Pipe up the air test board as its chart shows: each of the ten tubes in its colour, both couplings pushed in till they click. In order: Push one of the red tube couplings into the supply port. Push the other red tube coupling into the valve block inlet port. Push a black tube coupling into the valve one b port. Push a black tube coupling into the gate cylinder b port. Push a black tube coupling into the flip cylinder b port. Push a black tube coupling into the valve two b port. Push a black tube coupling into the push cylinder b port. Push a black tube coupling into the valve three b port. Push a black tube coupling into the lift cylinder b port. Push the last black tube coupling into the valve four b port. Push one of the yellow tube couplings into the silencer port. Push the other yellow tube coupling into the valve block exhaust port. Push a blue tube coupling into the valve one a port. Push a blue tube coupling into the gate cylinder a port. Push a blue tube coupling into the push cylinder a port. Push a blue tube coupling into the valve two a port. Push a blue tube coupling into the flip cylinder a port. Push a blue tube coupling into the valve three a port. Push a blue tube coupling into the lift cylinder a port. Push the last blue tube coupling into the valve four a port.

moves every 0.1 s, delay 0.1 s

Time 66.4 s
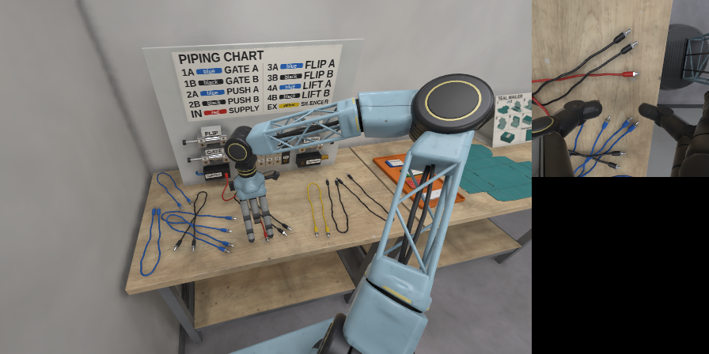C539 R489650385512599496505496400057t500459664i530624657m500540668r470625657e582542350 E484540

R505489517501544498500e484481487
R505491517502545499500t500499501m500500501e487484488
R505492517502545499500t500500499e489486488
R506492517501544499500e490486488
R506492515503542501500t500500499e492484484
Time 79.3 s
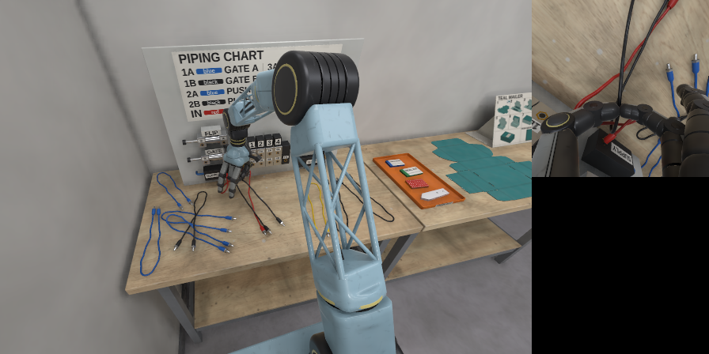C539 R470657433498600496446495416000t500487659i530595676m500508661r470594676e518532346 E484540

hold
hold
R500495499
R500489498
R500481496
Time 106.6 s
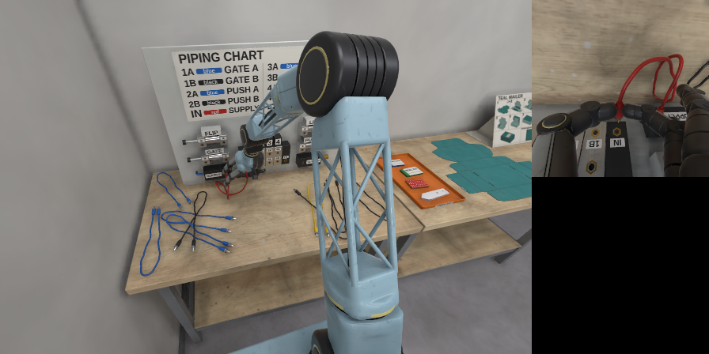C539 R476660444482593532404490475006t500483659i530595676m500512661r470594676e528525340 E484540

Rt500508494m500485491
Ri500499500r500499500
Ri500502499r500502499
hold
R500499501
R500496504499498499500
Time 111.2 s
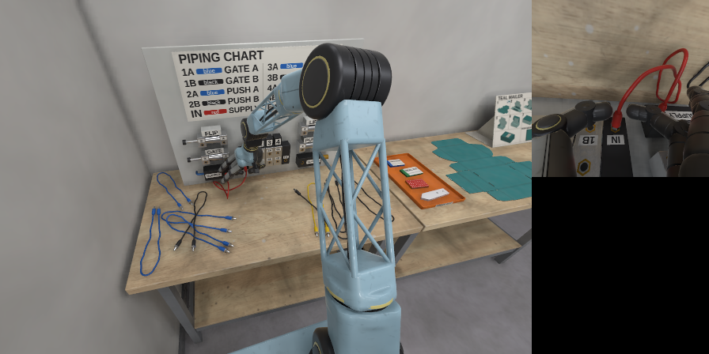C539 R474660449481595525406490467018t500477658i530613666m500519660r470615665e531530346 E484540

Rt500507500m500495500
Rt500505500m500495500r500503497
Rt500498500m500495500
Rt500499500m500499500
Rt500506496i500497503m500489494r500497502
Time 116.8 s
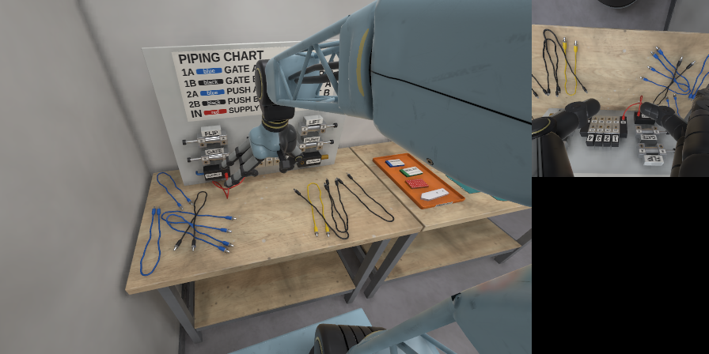C539 R501598374493597525403499478060t500457667i530619662m500541669r470625657e535504249 E484540

hold
hold
hold
R496503504t500502497m500497497
R490507508t500505492m500494492
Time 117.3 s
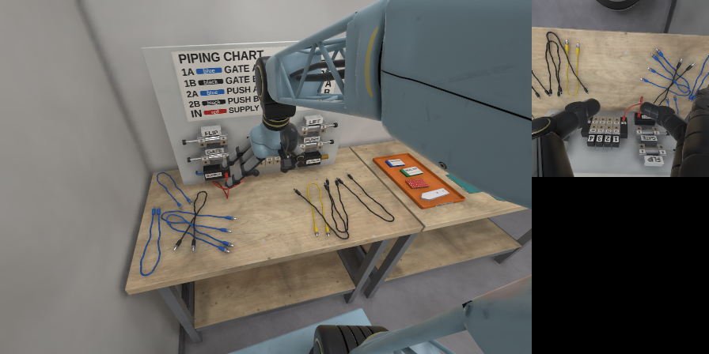C539 R500598374494597524403500478059t500457667i530619662m500540668r470625657e535504250 E484540

R481513514t500508491m500491492
R474518520500499501500t500510493m500490494
R467522526500498501500t500508497m500490498
R462524529m500494499
R460524531501498501500t500504501m500495500
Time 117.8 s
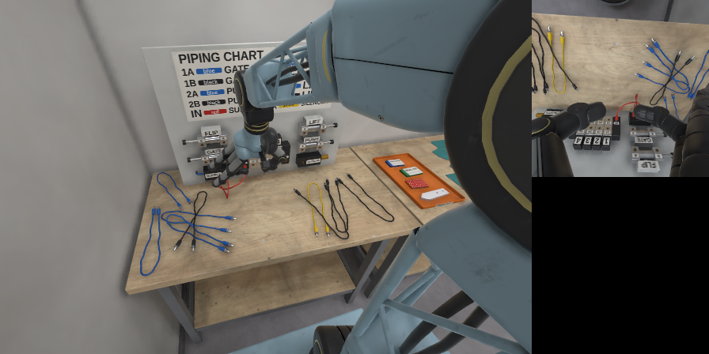C539 R485608386494597523403499476034t500469657i530619662m500527660r470625657e535503270 E484540

R459524531t500504501m500497500
R459524531501498502500t500505501
R459523531t500505499i500505495m500497498r500499501
R459523531501498502500t500501500i500506495m500499500r500499500
R459523531m500498500
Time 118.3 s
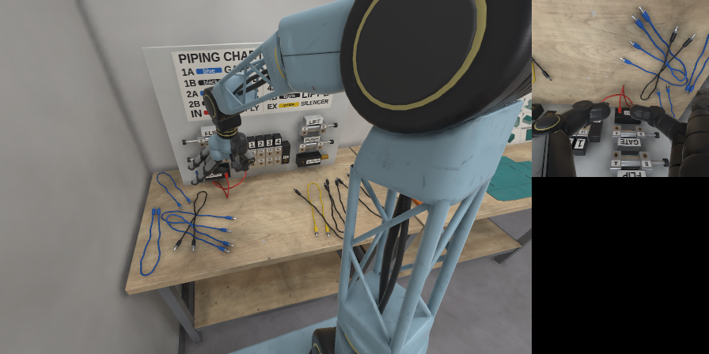C539 R463621402491597523404497474025t500474657i530619662m500523659r470624658e530507301 E484540

R460524531501498501500t500503498i500503497m500492497r500498502
R460524531501498501500t500501500i500503497m500500501r500503497
R460524531501498502500m500502501r500503497
R461525530501498502500t500499501r500505496
R463529528r500503497
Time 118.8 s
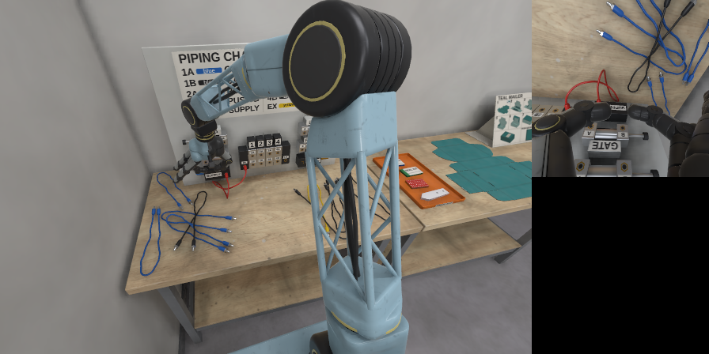C539 R441634419489597522404496471024t500475658i530624657m500522660r470620661e520519327 E484540

R466534526501499501500
R472540524502498501500r500505496
R478543523
R484540521501499502500r500505496
R490535520r500504496
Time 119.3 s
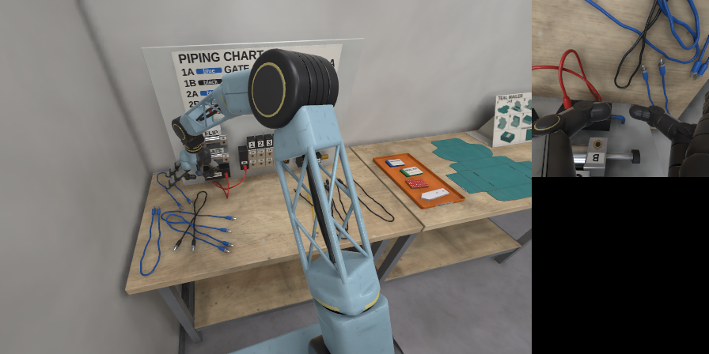C539 R427655432488597522405495469025t500474658i530625657m500523660r470623659e508534345 E484540

R495525515r500502498
R497515509
R499507503
hold
hold
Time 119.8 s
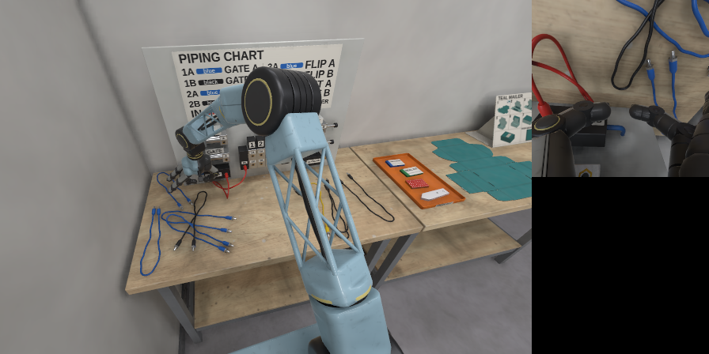C539 R425663436487597522405495469025t500474658i530625657m500523660r470625657e505539350 E484540

hold
R503507500499500503500
R504516501498500506500t500504499i500498502m500494498r500498502
R506526502498500508500t500501500i500501500m500499500r500499500
R506532504498500509500t500503499i500499501m500496498r500499501
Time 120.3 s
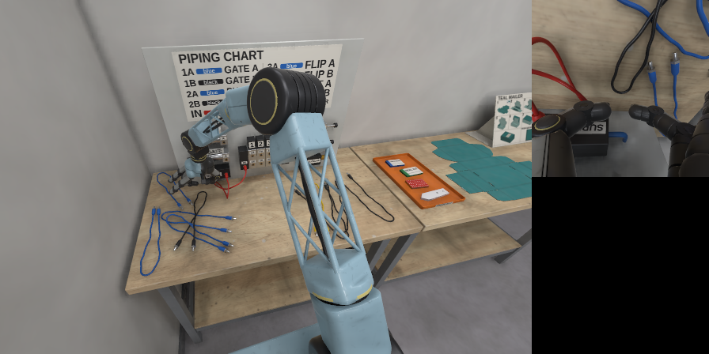C539 R426670437480596521406487469021t500476657i530624657m500520659r470624658e509541354 E484540

R503530505498500508500t500507497i500496503m500490495r500496504
R501525507t500499500i500499500m500500501r500501499
R498516505499499502500t500503499i500501499m500496499r500498502
R498510504t500498502i500506494m500506503r500503497
R500506504m500504502r500502498
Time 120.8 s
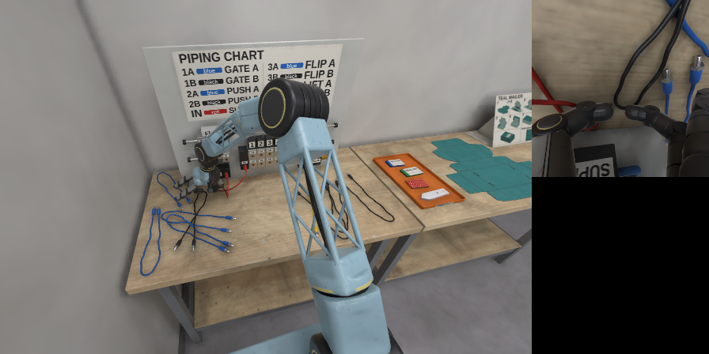C539 R426681440473595518407480469014t500478657i530619662m500516658r470624658e513548362 E484540

R500505502t500500502m500501502
R499503501t500504501m500496501
Rt500506500
R500502500t500506500m500495500
R500503500t500505500m500495500
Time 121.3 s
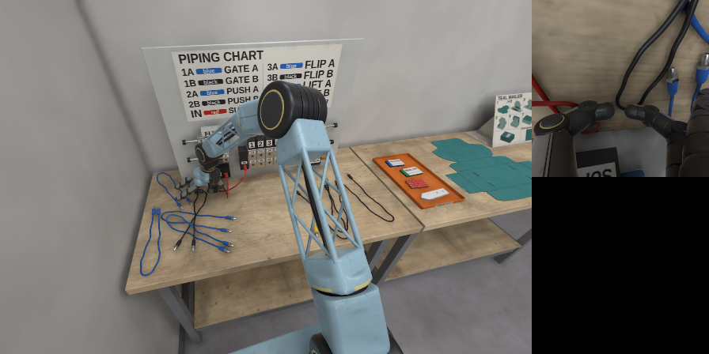C539 R426682440473595518407480469010t500482658i530619662m500515660r470621661e512549362 E484540

R500502500t500504500m500495500
Rt500503500m500495500
Rt500504500m500495500
Rt500504500m500495500
Rt500504500m500495500
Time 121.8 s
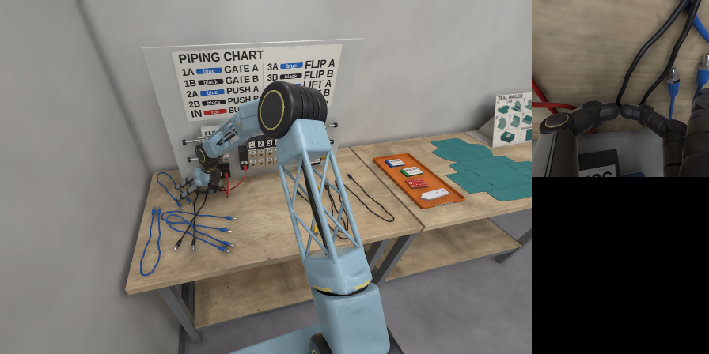C539 R426683440473595518407480469000t500486658i530619662m500509661r470621661e512549363 E484540

Rt500505499m500494499
Rt500504497i500505496m500492495r500503497
R500501499t500511493i500502499m500482488r500500499
R500500499t500517488i500497502m500473480r500497503
R501496497t500518488i500492506m500472479r500494504
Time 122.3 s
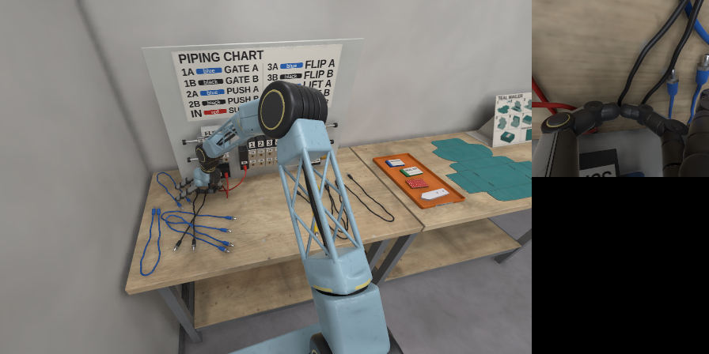C539 R426682440473595518407479469000t500487658i530620661m500508661r470617664e512549362 E484540

R502491494t500517489i500492506m500473480r500494505
R503483488499500500500t500514491i500492506m500478485r500492506
R504475483498500499500t500511493i500492505m500482488r500492505
R505468478497500499500t500509494i500492505m500485490r500493505
R505464473496499499500t500510493i500492505m500483489r500497502
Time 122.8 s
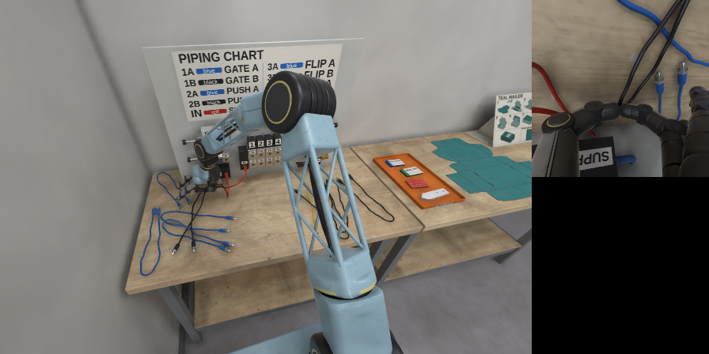C539 R428672433474595516407479469000t500488659i530607670m500508662r470606671e516541356 E484540

R505465475497499499500t500512492i500492505m500481487r500497502
R505470479497500499500t500514491i500493504m500478485r500501499
R503479484497500499500t500515490i500496502m500476483
R502487491t500517488m500473480
R501494496i500499500
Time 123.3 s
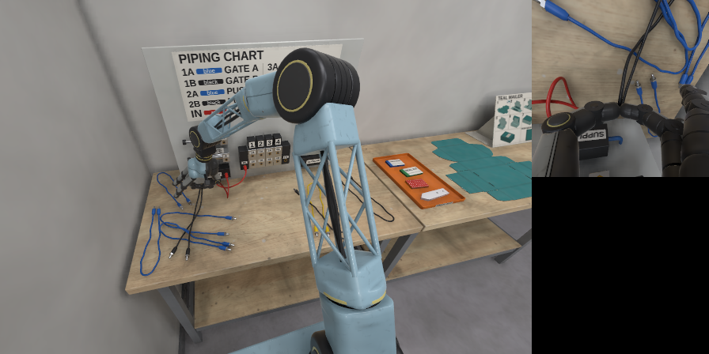C539 R430658422475596512407479469000t500488659i530599675m500508662r470603674e520532347 E484540

R500498498t500513491i500497501m500478485r500503498
Rt500510493i500495502m500483489
R500500500t500509494m500484490
Ri500497501r500505497
hold
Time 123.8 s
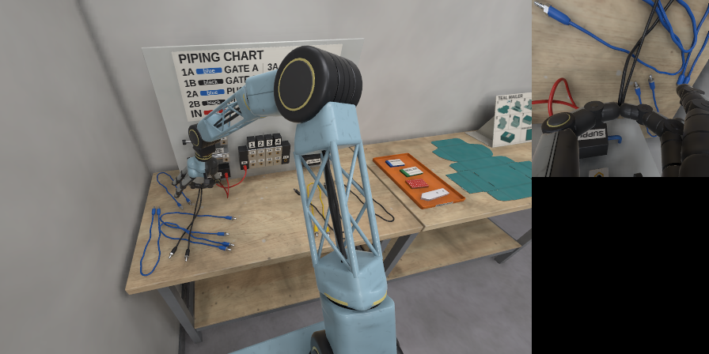C539 R430657422475596512407479469000t500488659i530594677m500508662r470602674e520531346 E484540

R500495500499499499500
R500488499498499499500i500501500
R500477497
R500467496497500499500
R499457494496499499500
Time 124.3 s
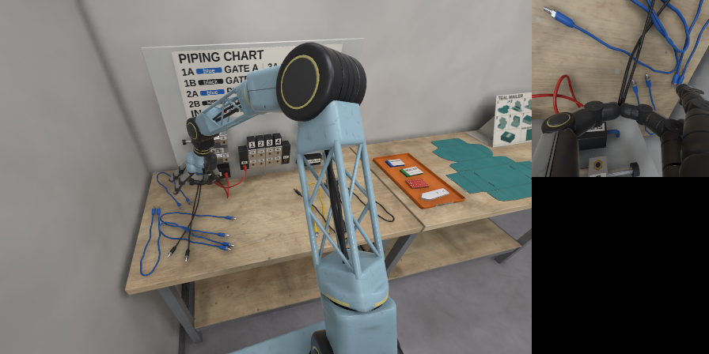C539 R430648421476597509407480469000t500488659i530595677m500508662r470607671e522529344 E484540

R498451495495498498500t500511493m500482488r500501499
R498447495495499498500t500513492m500479486
R497446495495499498500t500515490i500500499m500477483
R497447496494499498500t500516489m500474481
R497447499495499498500t500518488m500472479
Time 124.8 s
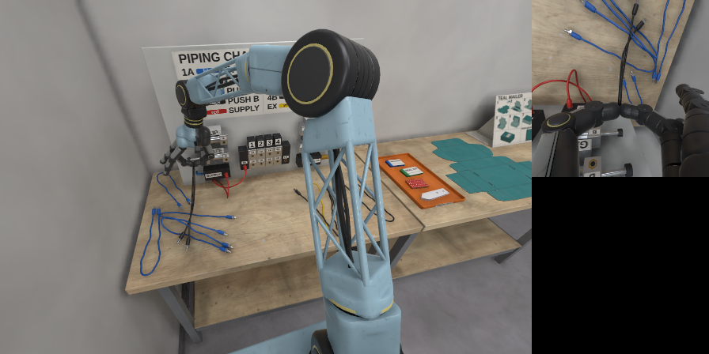C539 R429620418479598500407480468000t500488659i530594676m500508662r470604673e523525338 E484540

R497447500495499499500t500519487m500471478
R496446499495499499500m500471477
R497446500
R497448501498500499500t500519486
R498452500498500499500
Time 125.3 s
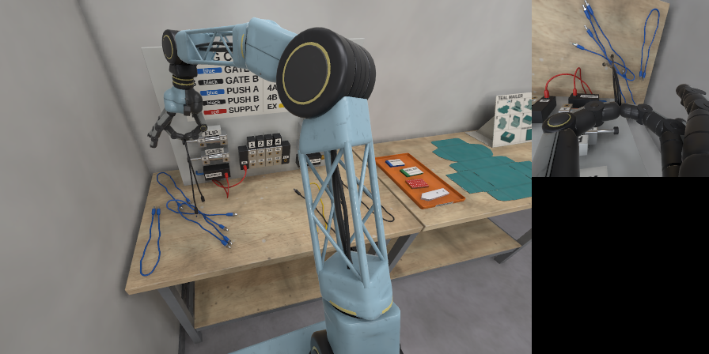C539 R427591417480598494407479468000t500488659i530594676m500508662r470603673e520525337 E484540

R499461501
R500472500
R500482499
R500492500t500518487i500500501m500472478r500504497
R500498501t500515490i500497502m500476483r500503498
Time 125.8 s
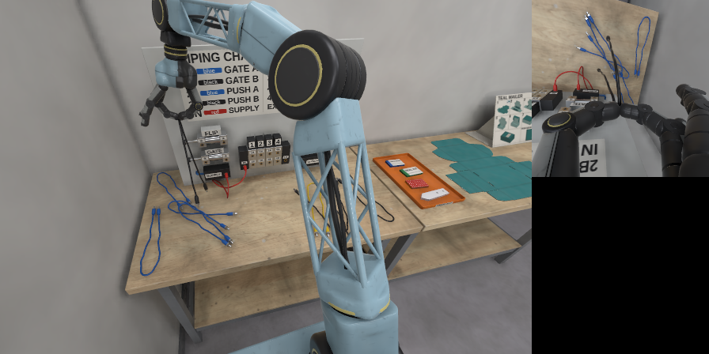C539 R427577417481598493407479469000t500488659i530595676m500508662r470603673e518525337 E484540

Rt500512492i500494503m500481488r500502499
Rt500510493i500496501m500484489r500503498
Ri500500499r500504497
Ri500503499r500504497
hold
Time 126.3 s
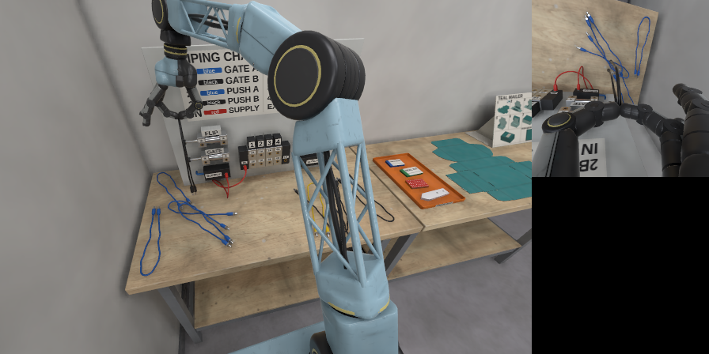C539 R427577417481598493407480469000t500488659i530592677m500508662r470601674e518526338 E484540

Ri500502499
hold
Ri500501499
hold
hold
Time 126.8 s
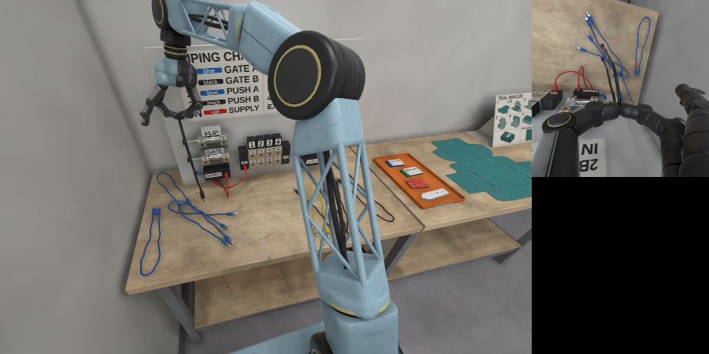C539 R427577417481598493407480469000t500488659i530594676m500508662r470601674e518526338 E484540

hold
hold
hold
hold
hold
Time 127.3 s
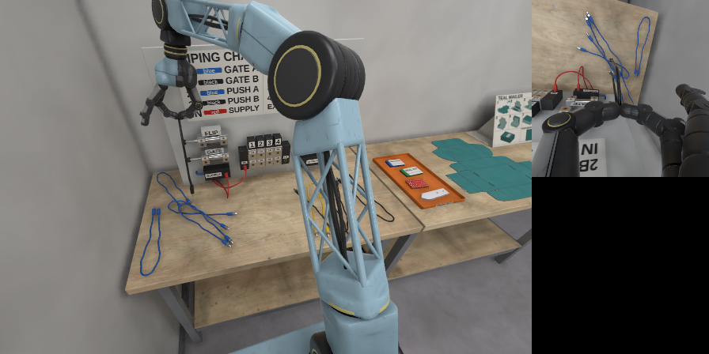C539 R427577417481598493407480469000t500488659i530594676m500508662r470601674e518526338 E484540

hold
hold
hold
hold
hold
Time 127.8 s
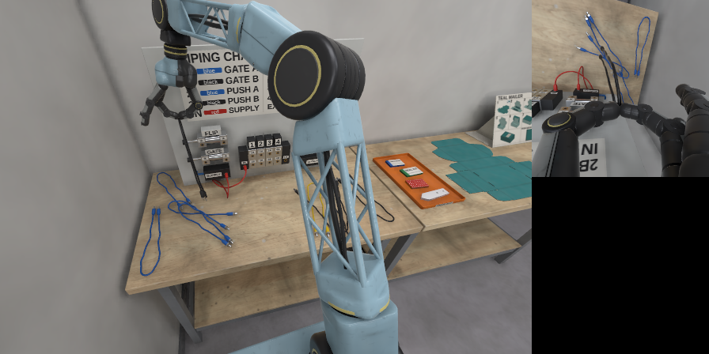C539 R427577417481598493407480469000t500488659i530594676m500508662r470601674e518526338 E484540

hold
hold
hold
hold
hold
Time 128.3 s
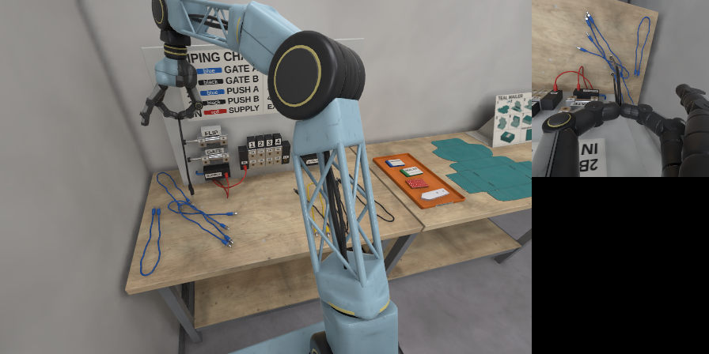C539 R427577417481598493407480469000t500488659i530594676m500508662r470601674e518526338 E484540

hold
hold
hold
R499500497
R498500493500501499500
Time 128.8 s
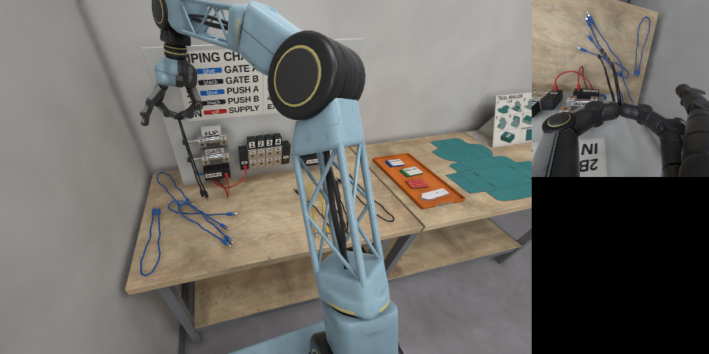C539 R427578417481598493407480469000t500488659i530594676m500508662r470601674e518525337 E484540

R496500487501502498500
R494500482501502498500
R492501476501503498500
R491501471501504497500
R489501464501504496500t500511493m500482488r500507496
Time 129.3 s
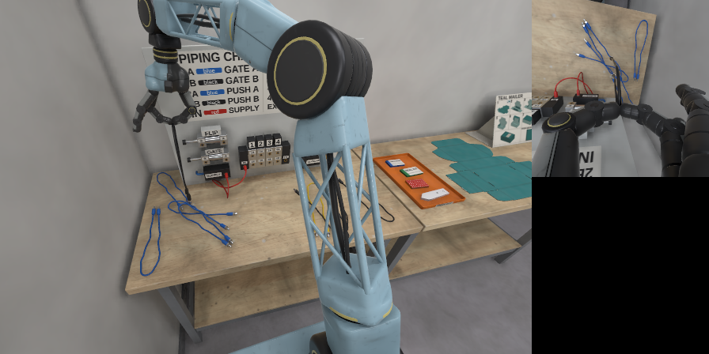C539 R424578406485599495405484473000t500488659i530594676m500508662r470601674e517521329 E484540

R487503460501504496500t500513491m500480486
R487506459501505495500t500515490m500477484
R487508460501505495500t500516489m500475482e497491481
R488512464501504496500t500518487m500472479e498493485
R490516469501503497500t500519486m500470477
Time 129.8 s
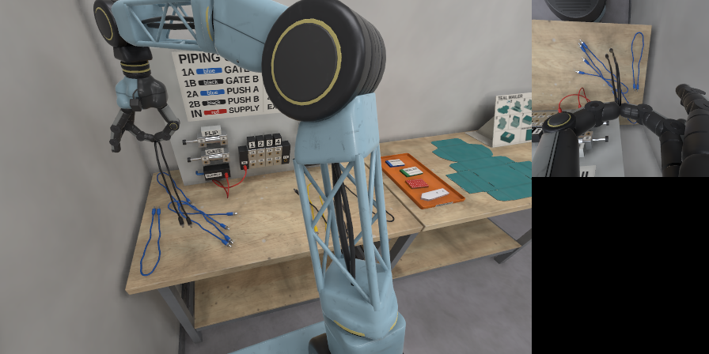C539 R417583385493600499402493481000t500488660i530594676m500508662r470607671e516515318 E484540

R492519476500503497500
R494521481500503498500
R499525488
R504526493500501499500t500518487m500473479r500501499
R510526497t500520486m500470477
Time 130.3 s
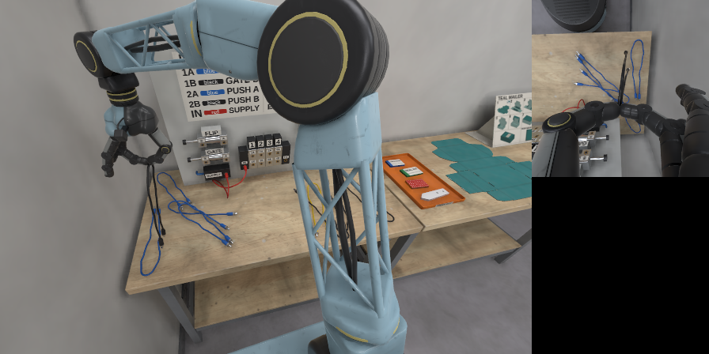C539 R415595376497600500401497486000t500488660i530594676m500508662r470606671e515514314 E484540

R516526501
R524524503t500518487m500472479
R530521504t500520485m500470476
R534520504
R539519505
